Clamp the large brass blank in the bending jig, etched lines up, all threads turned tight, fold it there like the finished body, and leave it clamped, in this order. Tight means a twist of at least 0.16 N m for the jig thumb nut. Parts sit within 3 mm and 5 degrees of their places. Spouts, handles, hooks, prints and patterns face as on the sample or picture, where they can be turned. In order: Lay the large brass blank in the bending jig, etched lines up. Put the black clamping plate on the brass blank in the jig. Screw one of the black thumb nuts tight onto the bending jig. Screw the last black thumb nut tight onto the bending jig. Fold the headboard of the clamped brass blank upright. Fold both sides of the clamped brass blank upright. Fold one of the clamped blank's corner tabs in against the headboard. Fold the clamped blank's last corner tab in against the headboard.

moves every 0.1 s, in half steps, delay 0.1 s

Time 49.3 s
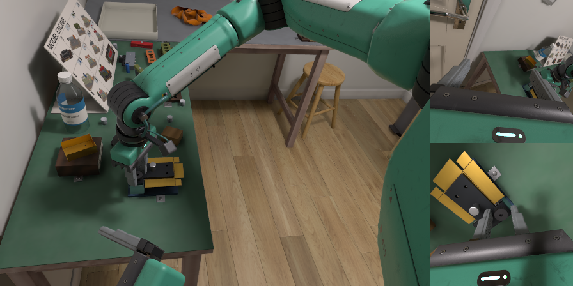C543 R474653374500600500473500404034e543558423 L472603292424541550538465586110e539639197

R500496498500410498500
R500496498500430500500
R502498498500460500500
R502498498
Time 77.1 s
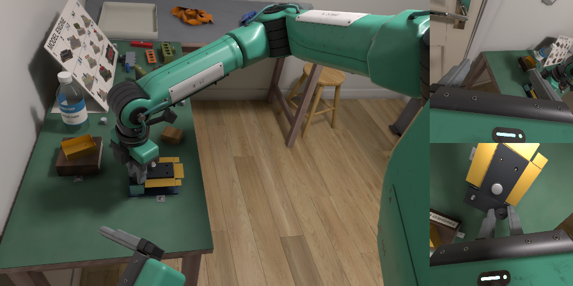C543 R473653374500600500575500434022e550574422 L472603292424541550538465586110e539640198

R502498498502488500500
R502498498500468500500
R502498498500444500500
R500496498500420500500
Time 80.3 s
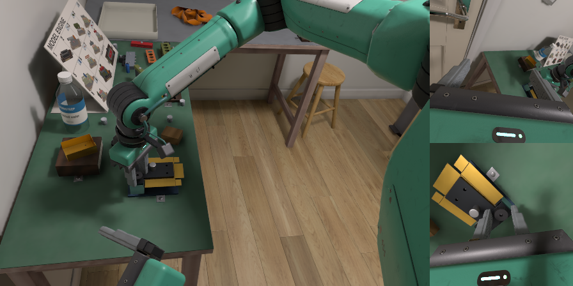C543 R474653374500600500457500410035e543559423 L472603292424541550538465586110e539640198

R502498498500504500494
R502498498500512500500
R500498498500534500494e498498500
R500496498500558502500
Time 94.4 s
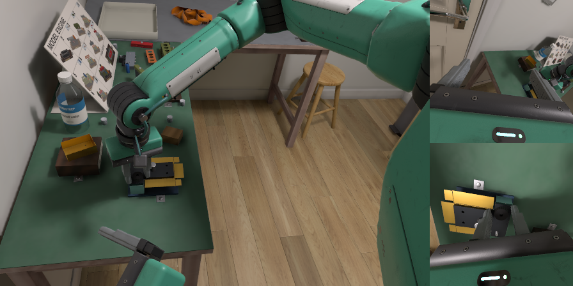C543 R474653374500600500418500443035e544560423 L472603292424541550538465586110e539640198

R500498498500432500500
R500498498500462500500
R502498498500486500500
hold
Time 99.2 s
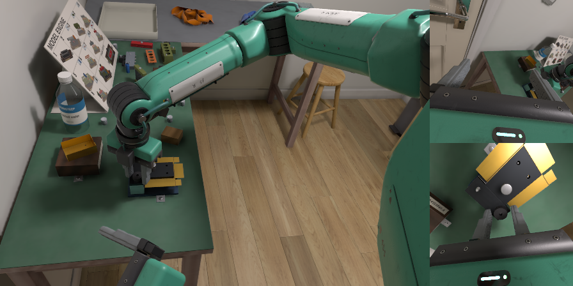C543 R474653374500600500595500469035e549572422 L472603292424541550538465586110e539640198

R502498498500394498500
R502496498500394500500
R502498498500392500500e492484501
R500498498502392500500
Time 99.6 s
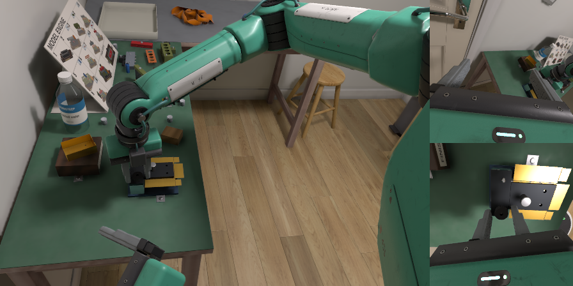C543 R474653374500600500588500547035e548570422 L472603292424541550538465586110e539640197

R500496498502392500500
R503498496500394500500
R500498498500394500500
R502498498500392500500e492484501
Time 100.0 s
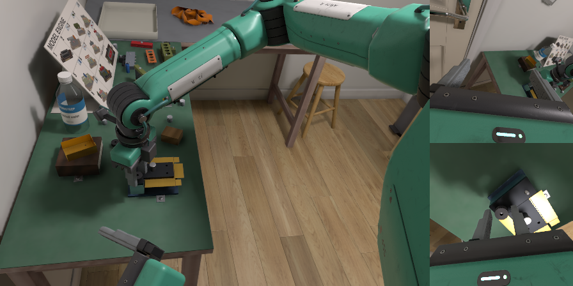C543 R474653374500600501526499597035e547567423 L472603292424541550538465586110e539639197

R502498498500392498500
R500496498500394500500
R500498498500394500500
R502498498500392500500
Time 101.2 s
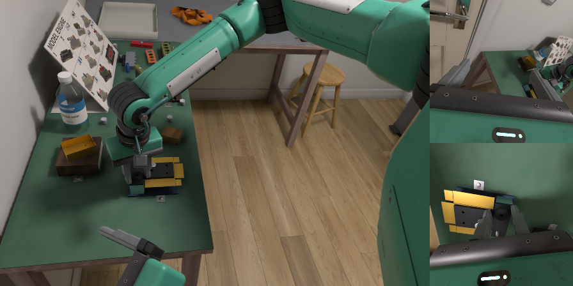C543 R474653374500600500418500443035e543559423 L472603292424541550538465586110e539640198

R500498498500432500500
R502498498500462500500
hold
hold
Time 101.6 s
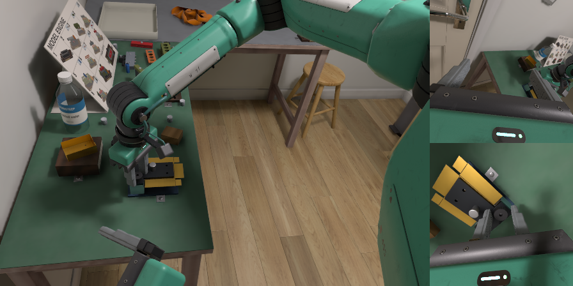C543 R474653374500600500456500410035e543558423 L472603292424541550538465586110e539639197

hold
R500498498502504500494
R500498498502512500500
R502498498500534500494
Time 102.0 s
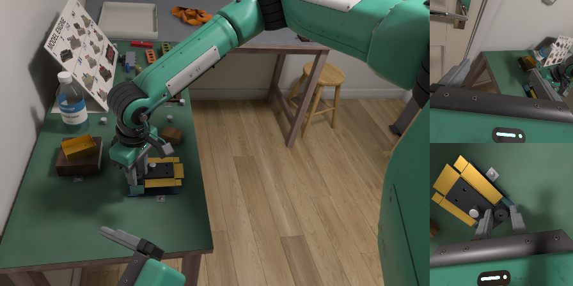C543 R474653374500600500456500410029e543558423 L472603292424541550538465586110e539639197

R502498498500556500500
R500498498500580500494e500504500
R500496498500598502500
R500496498500606502494
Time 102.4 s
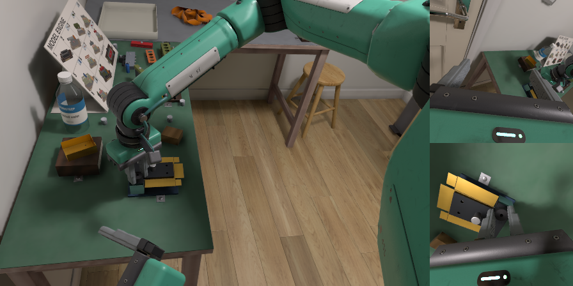C543 R474653374500600500424500435022e543559423 L473603292424541550538465586110e539640197

R500498498500608500500
R502498498500608500500
R502498498500608502500e500506498
R502498498500610502500
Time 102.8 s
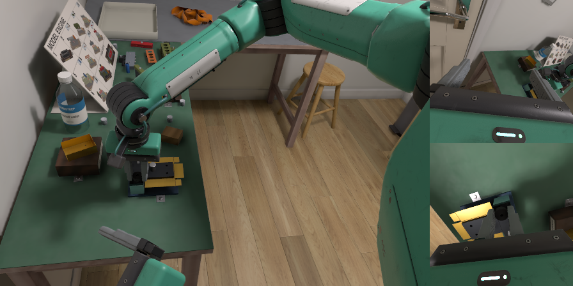C543 R474653374500600500400500507023e544562423 L472603292424541550538465586110e539640198

R502498498500610500500
R502498498500610500500
R502498498500610500500
R502498498500608500500
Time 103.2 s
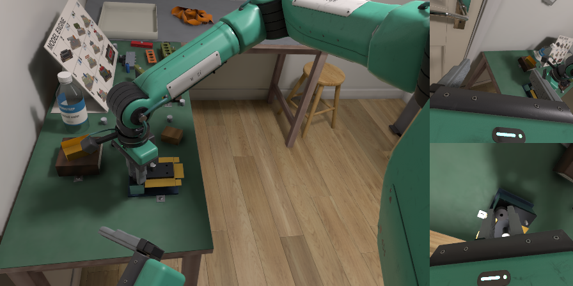C543 R473653374500600500437500578022e545564423 L472603292424541550538465586110e539639197

R503498496500606500500e500508498
R503498496500592500500
R501498496500570500500
R501498496500542500500
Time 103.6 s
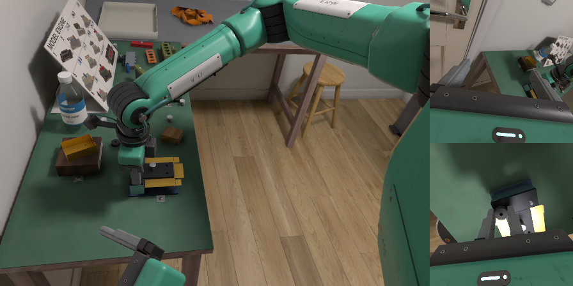C543 R474653374500600500507500600023e546566423 L472603292424541550538465586110e539639197

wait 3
R503498496500500500490
hold
R503498496500502500500
R503498496500504500500
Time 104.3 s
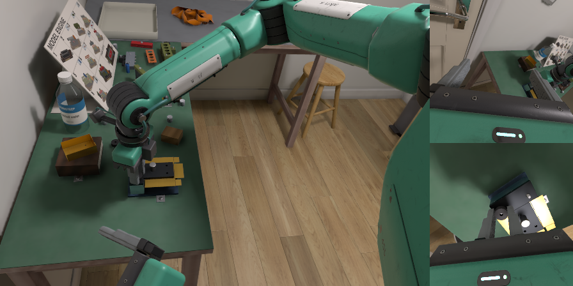C543 R474653374500600500525500597022e547567423 L472603292424541550538465586110e539639197

R503498496500508500500
R503498496500510500500
R503498496500508500500
hold
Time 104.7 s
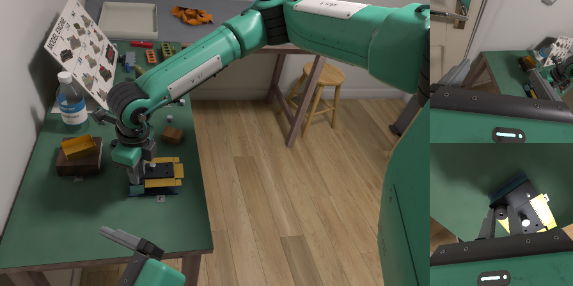C543 R474653374500600500529500596022e547567423 L472603292424541550538465586110e539639197

hold
R501498496500512500500
R501498496500524500500
R500498498500528500500
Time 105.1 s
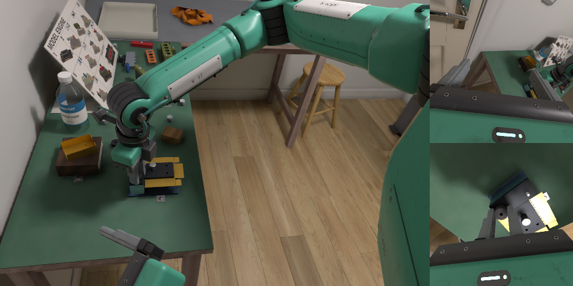C543 R474653374500600500533500594022e547567423 L472603292424541550538465586110e539639197

R500498498500526500500
R500498498500524500500
R500498498500520502500
hold
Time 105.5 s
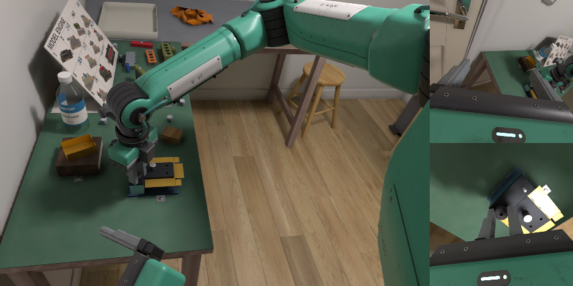C543 R474653374501600500548500588022e547568422 L472603292424541550538465586110e539639197

hold
R501498496500506500520
hold
R502498498
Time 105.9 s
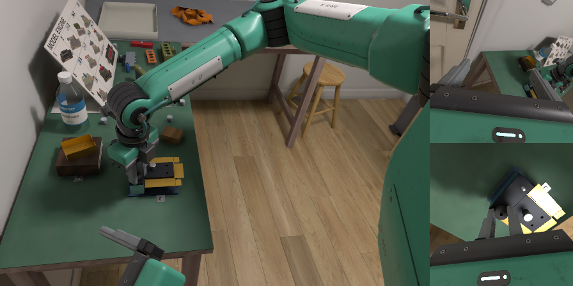C543 R474653374500600500551500586028e547568423 L472603292424541550538465586110e539639197

hold
hold
hold
R500488498
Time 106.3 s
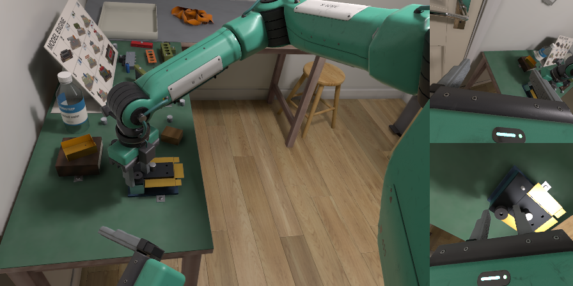C543 R474653374500600500553500585042e547568423 L472603292424541550538465586110e539639197

R500474500502498500500
R497456504502494500500
R492444513500486500500e501470508
R478446539500470500500
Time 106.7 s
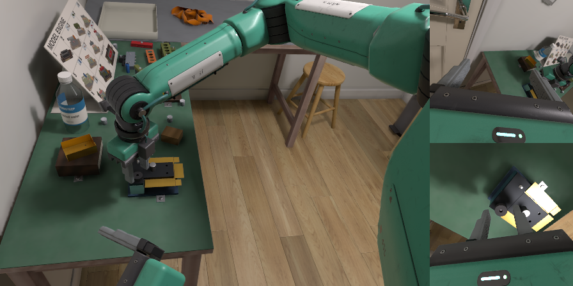C543 R473648374500600501551499586042e548566423 L472603292424541550538465586110e539639197

R462458563500456500500
R451476581500446500500
R445490593500440500500
R443498596500438500500
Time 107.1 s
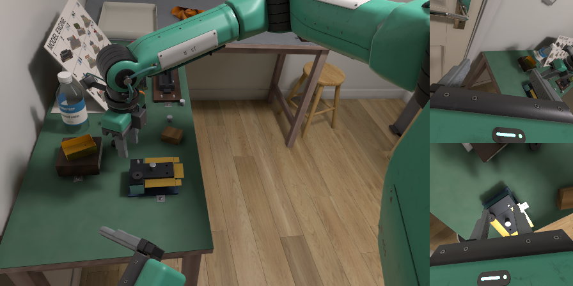C543 R466639387500600500523500597042e548560425 L472603292424541550538465586110e539639197

R443506592500438500500
R451522579502440500500
R462542563502448502500
R480556537502464502500
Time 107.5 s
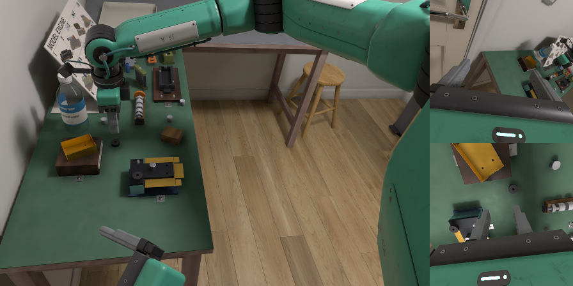C543 R453642408500600500477500597042e542561422 L472603292424541550538465586110e539639197

R491558517502480500500
R497546504
R502528498
R503512496
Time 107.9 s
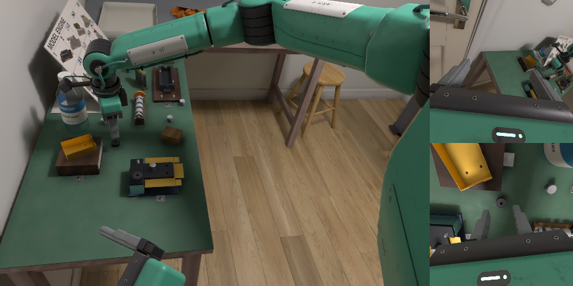C543 R450653413500600500460500592042e538566418 L472603292424541550538465586110e539639197

hold
hold
hold
R502504498
R502512498
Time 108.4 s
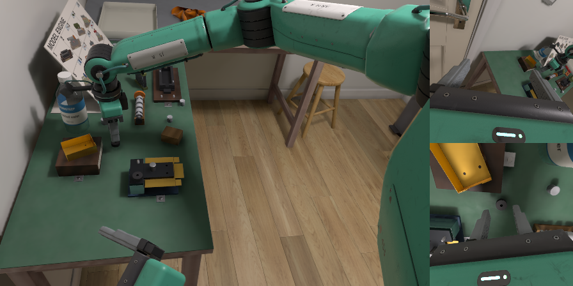C543 R450655413500600500460500592042e538567418 L472603292424541550538465586110e539639197

R502524498
R500530498
R500532498500500502500
R503528496
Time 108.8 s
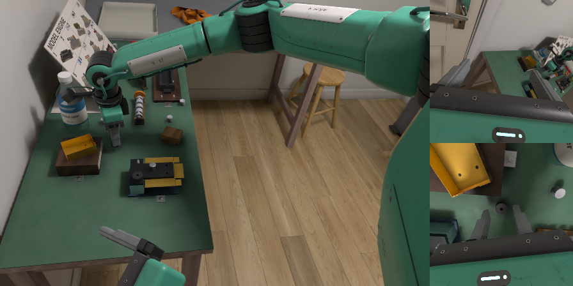C543 R450661413500600500460500592042e537570416 L472603292424541550538465586110e539639197

R502516498
R500506498500500500500
R500502498
hold
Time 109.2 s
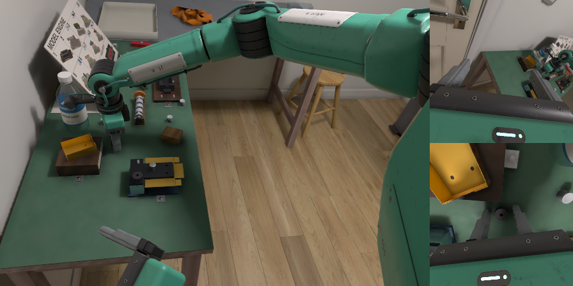C543 R450665413500600500460500592042e536572415 L472603292424541550538465586110e539639197

hold
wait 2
R502496498500500500460
R502496498500500500460
R502496498500500500460
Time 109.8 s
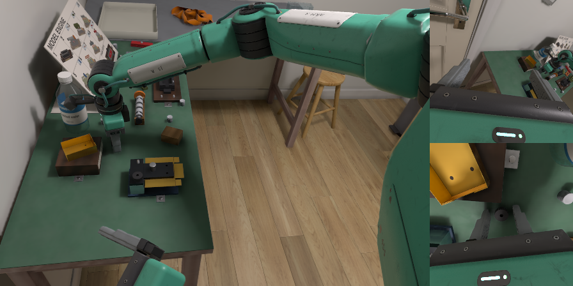C543 R451666413500600500460500592031e536572415 L472603292424541550538465586110e539639197

R502498498500500500477
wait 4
R502488498
R504478499
R510462498500494500500
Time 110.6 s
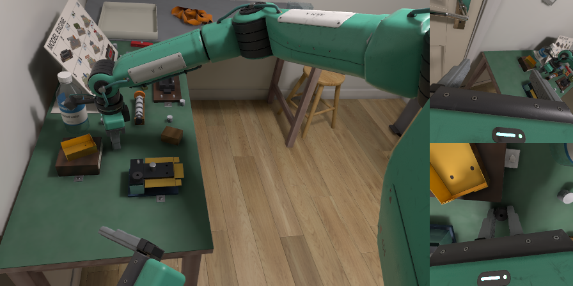C543 R451665413500600500460500592022e536572415 L472603292424541550538465586110e539639197

R519452497500486500500
R527452498500472500500
R535460497500460500500e529472525
R545466499500450500500
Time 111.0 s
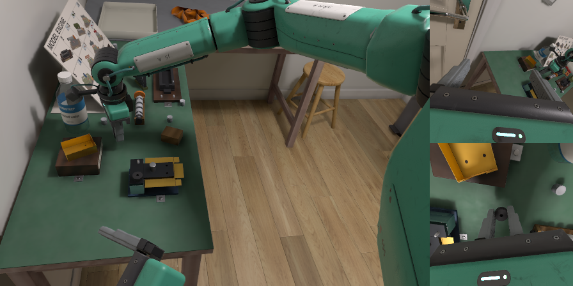C543 R454656413500600500450500586022e541567420 L472603292424541550538465586110e539639197

R551468498500446500500
R555472498500444500500
R557478499500442498500
R559482499500442498500
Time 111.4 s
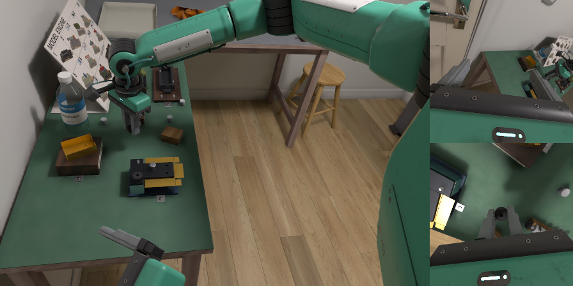C543 R465650413499600500420499560022e552562426 L472603292424541550538465586110e539640198

R559484497500444500500
R559484495500444500500
R560484491500442498500
R559484487500442498500
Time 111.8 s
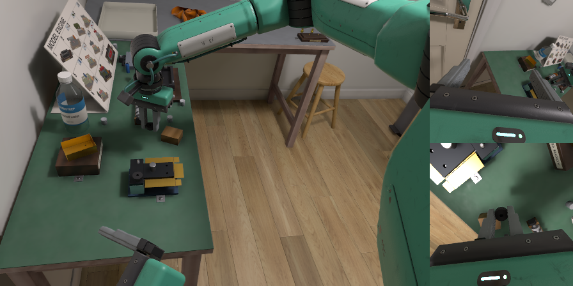C543 R477646413499600500402499520022e563558431 L472603292424541550538465586110e539640197

R557484483500442500500
R554484476500444500500
R550484467500444498500e529484507
R537486457500442498500e516484504
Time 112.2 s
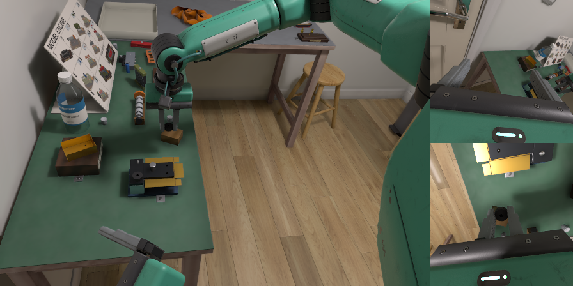C543 R490643409499600500403499476022e574555433 L472603292424541550538465586110e539640197

R520486450500442500500
R494486450500444500500
R471488455500444498500
R455490465500442498500
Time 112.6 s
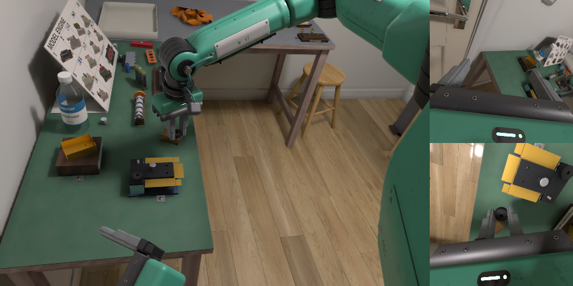C543 R494641400500600500422500437022e574554433 L473603292424541550538465586110e538640197

R448490472500442500500
R445490475500444502500
R446494480500444502500
R448500480500448500500
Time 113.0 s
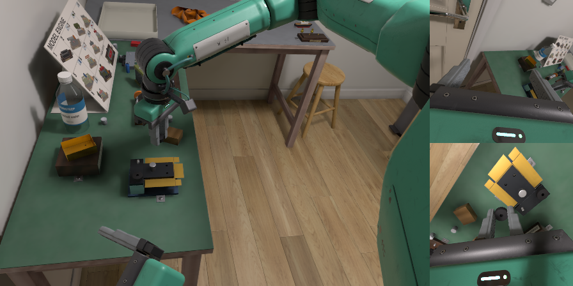C543 R483639393500600500457500410022e563555431 L472603292424541550538465586110e538640198

R452506480502456500500
R458518481502470500500
R466528485500482502500
R481528489
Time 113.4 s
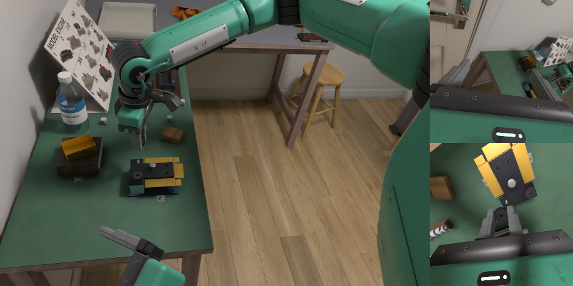C543 R472641390501600500488500401022e552558427 L472603292424541550538465586110e539640198

R495520495
R500508498
hold
hold
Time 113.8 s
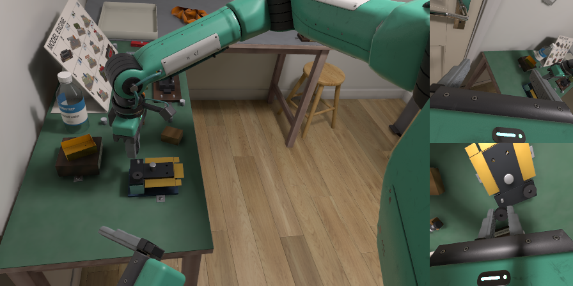C543 R469646389500600500491500400022e549560425 L472603292424541550538465586110e539640198

R505500497
R507504495
R511508494
R513512494e498496500
R511512494e494502497
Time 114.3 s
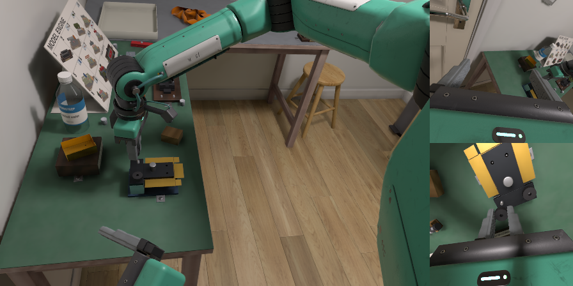C543 R470648388500600500491500400022e550560426 L472603292424541550538465586110e539640198

R507510495e496506497
R505510497
R502508498
R502506498
